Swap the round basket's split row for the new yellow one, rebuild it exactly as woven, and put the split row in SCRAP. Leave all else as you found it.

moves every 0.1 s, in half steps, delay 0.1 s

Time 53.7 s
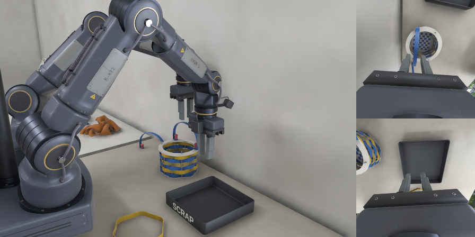C518 R519605476500600500561500421027e476500429 L505594538500600500422500437027e431509527

L497528503500502500500
L497530503
L498524499
L498512499
hold
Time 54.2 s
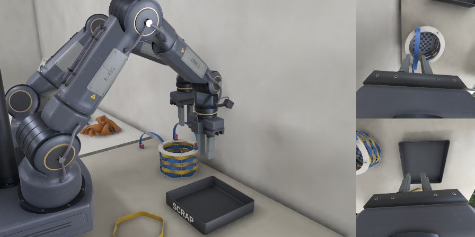C518 R519605476500600500561500421027e476500429 L505600538500600500422500438027e433512528

hold
hold
L498498499500500500481
hold
hold
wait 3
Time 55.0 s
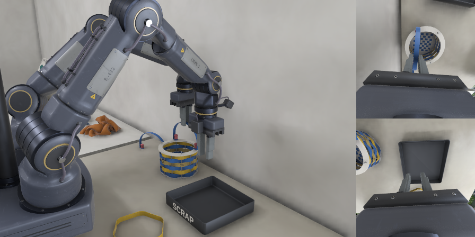C518 R519605476500600500561500421027e476500429 L505600538500600500422500438011e433512528

hold
L498496499500500500496
L498492499
L496488499
L496482499
L498476499
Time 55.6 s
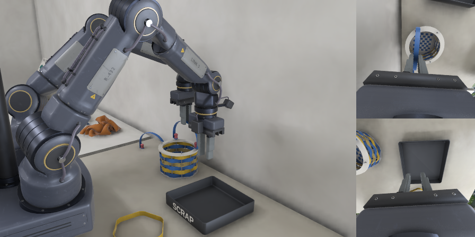C518 R519605476500600500561500421027e476500429 L505598538500600500422500438011e433511528

L496472501
L490470505500498500500
L480474510500496500500
L472486516500496500500
L467496518500496500500e482484503
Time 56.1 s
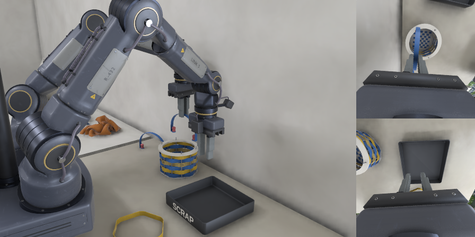C518 R519605476500600500561500421027e476500429 L502592540500600500423500436011e428507528

L466500520500494500500
L467500518500494500500
L466502520500494500500
L466502520500494500500
L463500522500494500500
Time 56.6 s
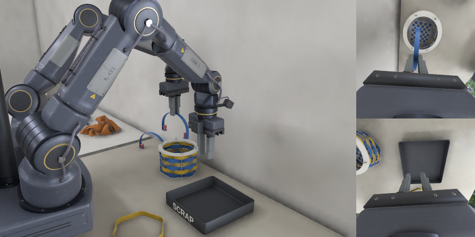C518 R519605476500600500561500421027e476500429 L493592546500600500427500432011e422503530

L463500522500494500500
L462500521500494500500
L461502523500494500500
L461502523500494500500
L461502523502494501500
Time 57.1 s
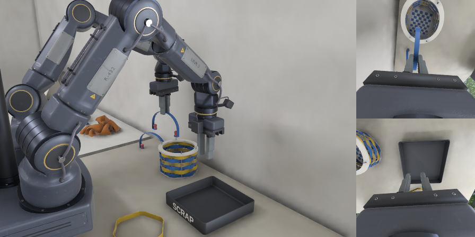C518 R519605476500600500561500421027e476500429 L483593553500600500431500428011e415499533

L461502523502494501500
L461504523500494500500
L463504522500494500500
L464506520500494500500
L467508518500494500500
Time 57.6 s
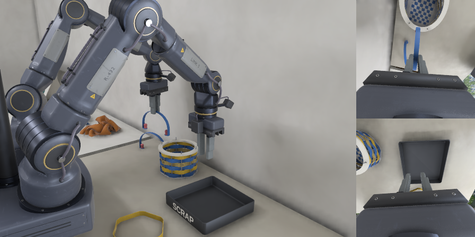C518 R519605476500600500561500421027e476500429 L474594558500600500434500424011e410497535

L472510516500496500500
L474514515500496500500
L479516512
L483516507500498500500
L485516506
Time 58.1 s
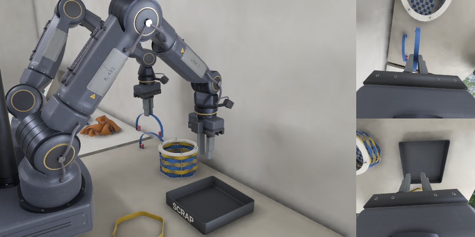C518 R519605476500600500561500421027e476500429 L467599563500600500437500422011e406497537

L488518504500498500500
L491520503
L492520504500498500500
L491518503
L491518503500498500500
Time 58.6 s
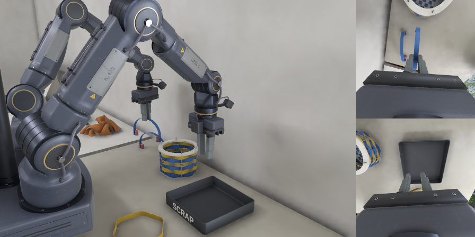C518 R519605476500600500561500421027e476500429 L465604564500600500439500421011e407498539

L491518503
L491520503
L492520504
L492520504500498500500
L491518503
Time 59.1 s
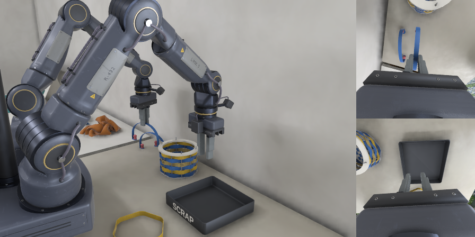C518 R519605476500600500561500421027e476500429 L463610566500600500440500420011e409500540

L491520503
L491520503
L492520504500498500500
L493520502
L495522503
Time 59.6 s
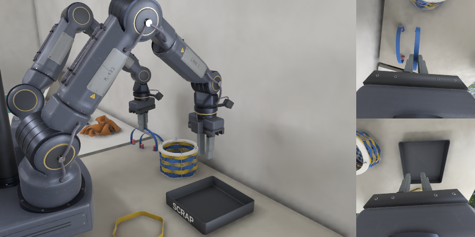C518 R519605476500600500561500421027e476500429 L461616567500600500441500420011e410502542

L496522501
L496522499
L498520499
L498522499
L500518500
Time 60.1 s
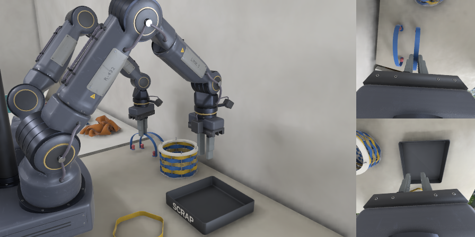C518 R519605476500600500561500421027e476500429 L460623567500600500441500420011e414505544

L499514497
L499506497
L498502499
hold
hold
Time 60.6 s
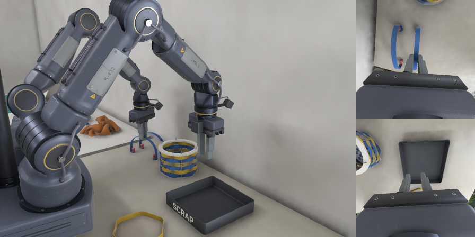C518 R519605476500600500561500421027e476500429 L460625567500600500441500419011e415506545

hold
L499498497501500498516
hold
hold
hold
hold
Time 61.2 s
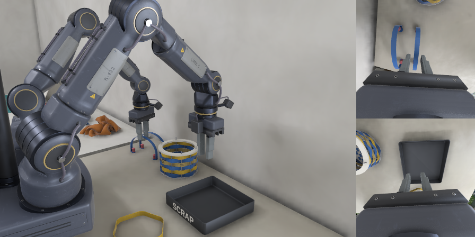C518 R519605476500600500561500421027e476500429 L461625567500600500441500419027e415506545

hold
L498490499
L498472499
L508458484
L523456457500502500500
L536462434500504500500e514482458
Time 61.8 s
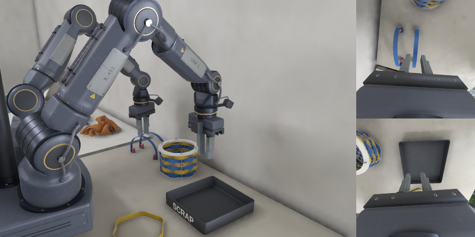C518 R519605476500600500561500421027e476500429 L463617563501600500440500420027e412502541

L544474418500504500500e526488454
L549484409502504501500e530496455
L549486409500506500500e531500457
L549486409500506500500e531502457
L549486409500504500500e531504457
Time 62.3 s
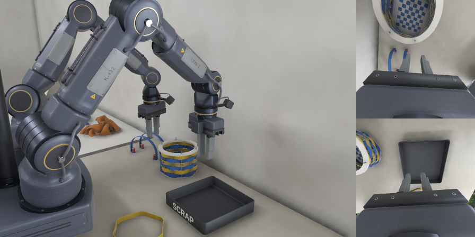C518 R519605476500600500561500421027e476500429 L476612539500600500436500423027e419500528

L548486413500504500500e531506457
L547486414498504499500
L535496433498504499500
L521512461
L508518482
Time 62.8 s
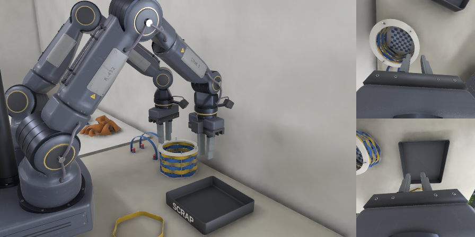C518 R519605476500600500561500421027e476500429 L486611520500600500434500425027e425501520

L501510496
hold
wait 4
L497498501
hold
hold
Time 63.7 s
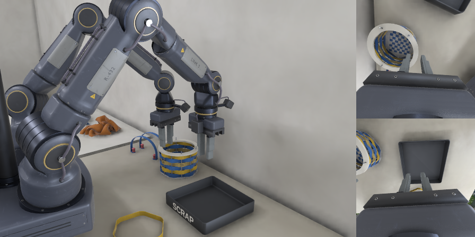C518 R519605476500600500561500421027e476500429 L487613520500600500434500425027e427503519

hold
L496512501
L494524500
L496528501
L497528501
L496524501
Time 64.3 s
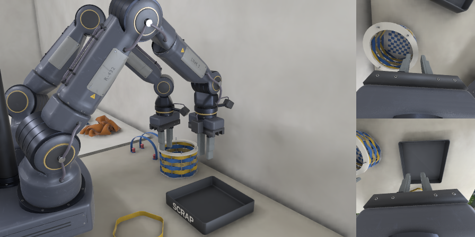C518 R519605476500600500561500421027e476500429 L487618520500600500434500425027e430505519

L496516499
L498508499
hold
L498498499
hold
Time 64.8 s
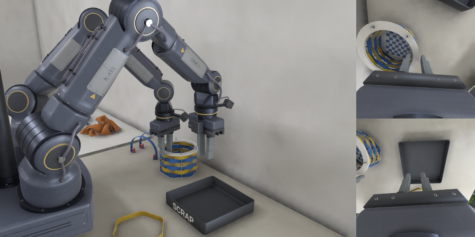C518 R519605476500600500561500421027e476500429 L487621520500600500434500425027e431506519

hold
hold
L498498499502500501482
hold
hold
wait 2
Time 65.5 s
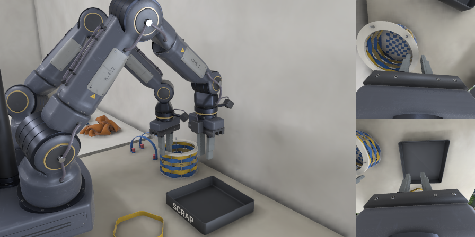C518 R519605476500600500561500421027e476500429 L487621520500600501434500425016e431506519

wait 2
L498500499500500500493
L498496499
L498488499
L498476499
L498466499
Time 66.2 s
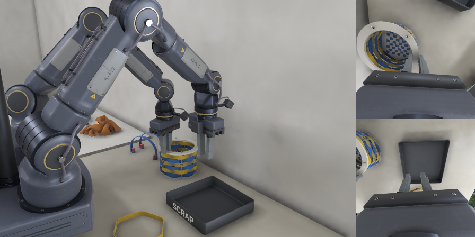C518 R520605476500600500561500421027e476500429 L487619520500600501434500425016e430505519

L490462499
L475462494
L449476488
L424492481
L408506478
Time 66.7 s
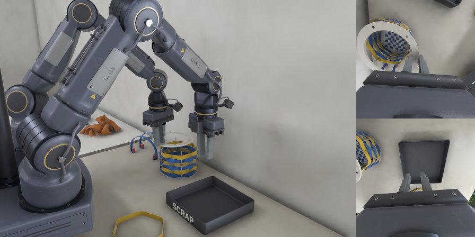C518 R519605476500600500561500421027e476500429 L477612517500600501434500425016e421498518

L404510477
L404510477
L406512478
L410524479
L420540480
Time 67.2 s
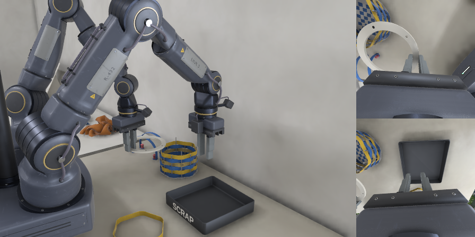C518 R519605476500600500561500421027e476500429 L453615512500600501434501425016e411492517

L432558484
L446574486
L459580491
L469578492
L478566495
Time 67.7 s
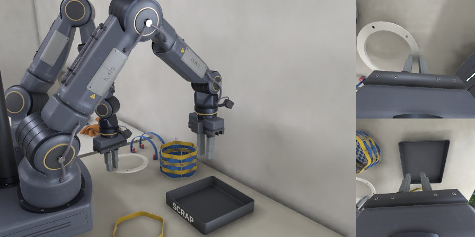C518 R520605476500600500561500421027e476500429 L437636508499600501434500425016e426500510

L490546499
L496530501
L498518499
L500508500
hold
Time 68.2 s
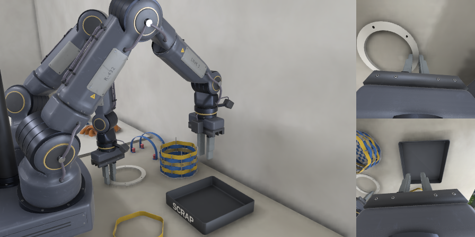C518 R519605476500600500561500421027e476500429 L436644508500600501434500425016e435507507

hold
hold
L498498499500500500511
hold
L498500499
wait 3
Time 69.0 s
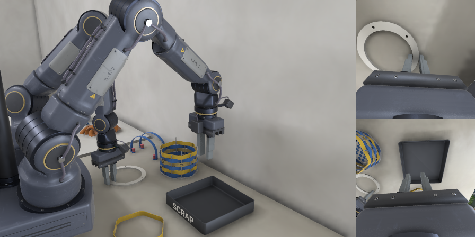C518 R519605476500600500561500421027e476500429 L436644508500600501434500425027e435507507

L498490499
L498472499
L512454502
L536442506501494498500
L561440507501490498500e450466526
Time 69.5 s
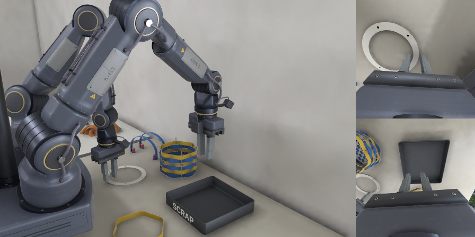C518 R519605476500600500561500421027e476500429 L439637508500600501434500425027e426500510

L581446510500488500500e468480521
L589454512497486501500e486494517
L591454511498486499500e496500511
L589456512501486498500
L589456512501484498500
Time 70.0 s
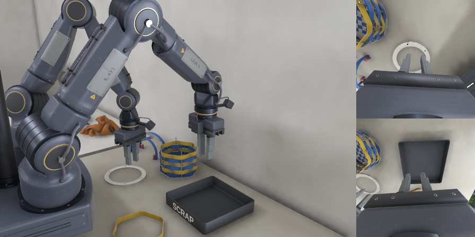C518 R520605476500600500561500421027e476500429 L459624511500600500443500418027e421497514

L589458510500484500500
L593458512500486500500
L589462512500486500500
L589466512501486498500
L568482510501490498500
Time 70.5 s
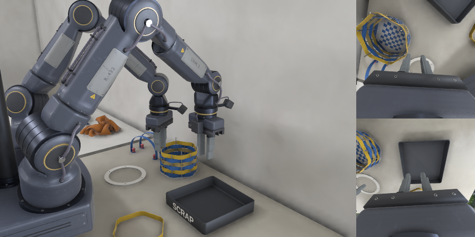C518 R520605476500600500561500421027e476500429 L487612514500600500457500410027e429503514

L540502505501494498500
L516512501
L506508502
hold
hold
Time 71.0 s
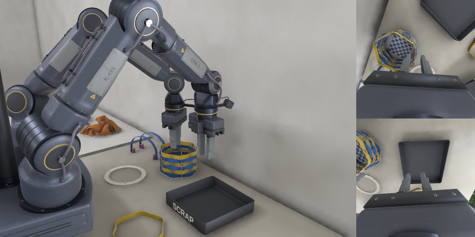C518 R519605476500600500561500421027e476500429 L496613515500600500460501408027e433506513

L496498499
hold
L498500499500498500500
L497514501
L497530501497498501500
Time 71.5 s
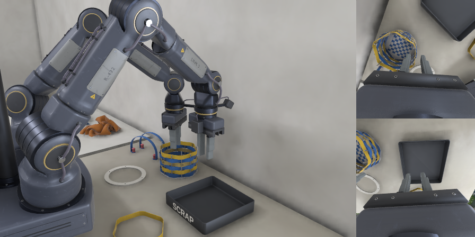C518 R519605476500600500561500421027e476500429 L496614515501600500461501408027e433507513

L498540499
L500542500
L498532499
L496522499
hold
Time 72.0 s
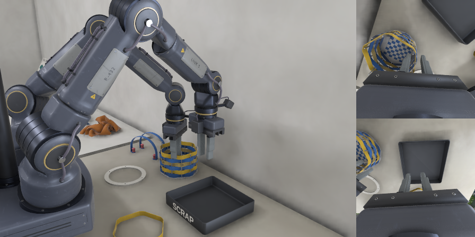C518 R520605476500600500561500421027e476500429 L496624515500600499462499408027e438512514

L497502501
hold
hold
L498498499500500500473
hold
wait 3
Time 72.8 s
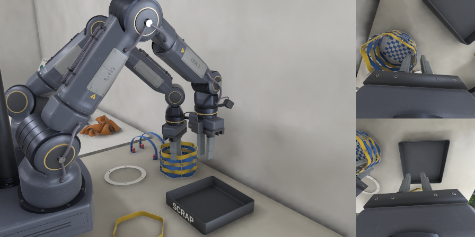C518 R519605476500600500561500421027e476500429 L496624515500600499462499408013e438512514

hold
hold
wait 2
L498494499
L498488499
L498478499
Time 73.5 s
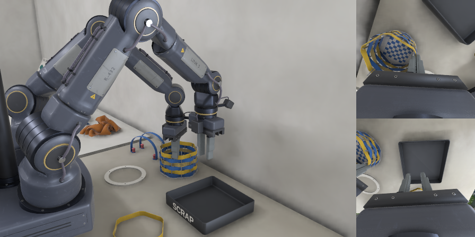C518 R519605476500600500561500421027e476500429 L496623515500600499462499408000e437511514

L498470499
L498460499
L494454500
L475456494
L449466488
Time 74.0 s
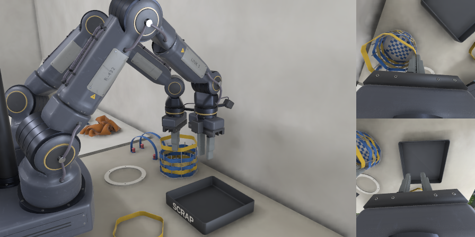C518 R520605476500600500561500421027e476500429 L495614515500600499462499408000e432506514

L422482481
L403498476502500501500
L394504476e446460484
L394508476
L403526476
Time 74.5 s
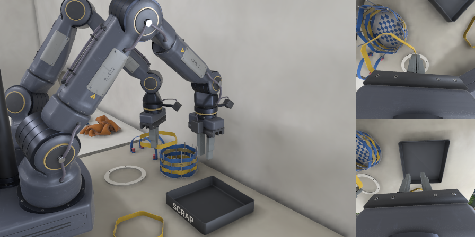C518 R519605476500600500561500421027e476500429 L472611510500600500462500408000e417494512

L410546479
L424564481500500500500
L432578484
L444584486
L455580489
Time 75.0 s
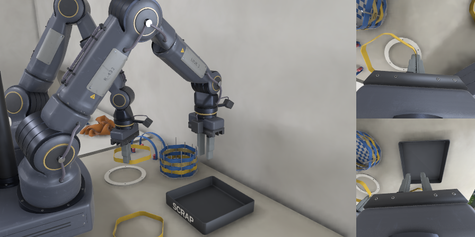C518 R519605476500600500561500421027e476500429 L450628504500600500462500408000e423498507

L475562494
L488546498
L496526499
L498514499
hold
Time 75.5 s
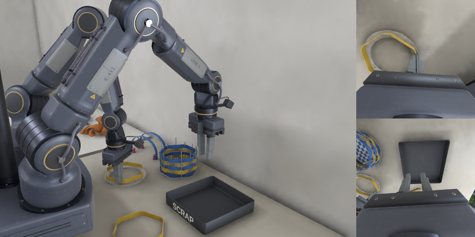C518 R520605476500600500561500421027e476500429 L445641503500600500462500408000e432505505

hold
hold
L500498500500500500526
hold
hold
hold
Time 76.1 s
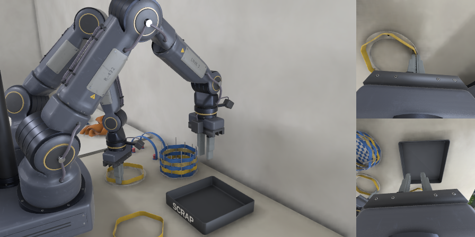C518 R519605476500600500561500421027e476500429 L446642503500600500462500408000e433506505

hold
hold
hold
hold
L497492501
L497476501
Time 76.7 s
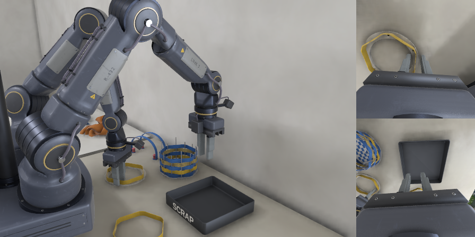C518 R519605476500600500561500421027e476500429 L446642503500600500462500408026e433505505

L509456503500504500500
L528442511500510500500
L551440519500518500500
L569446527500526500500
L579452530500530500500
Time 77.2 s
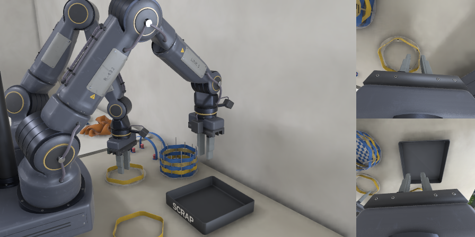C518 R519605476500600500561500421027e476500429 L454628506500600500453500412026e422498513

L579454530500528500500
L579452530501530498500
L579452530501530498500e508510521
L579454530500528500500
L575458529500526500500
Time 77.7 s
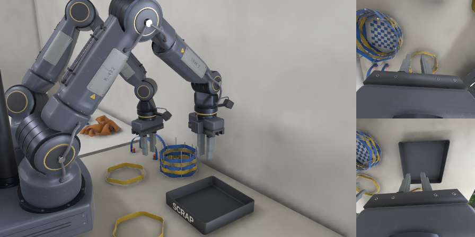C518 R519605476500600500561500421027e476500429 L476616515500600500430500429026e423500520

L558472521501522498500
L532500513501512498500
L513512504500506500500
L504506501
hold
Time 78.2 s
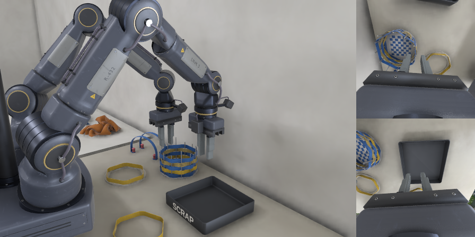C518 R519605476500600500561500421027e476500429 L488613519500600500420500440026e427504523

hold
L497512501
L496528501501498498500
L496540501
L498548499
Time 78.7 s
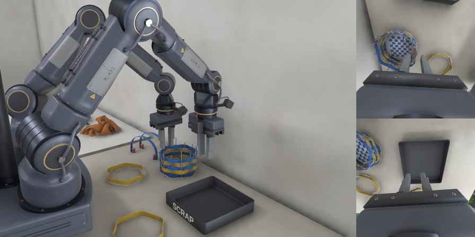C518 R519605476500600500561500421027e476500429 L487617519500600500421500439026e430506523

L498546499
L498536499
L498526499
L498516499
L498506499
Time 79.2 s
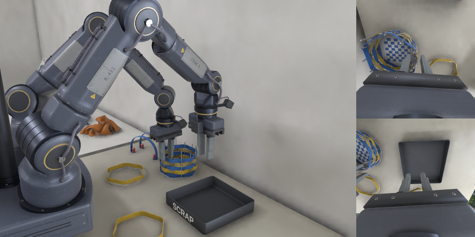C518 R519605476500600500561500421027e476500429 L487627519500600500421500439026e434511523

L498502499
hold
hold
L498498499500500500474
hold
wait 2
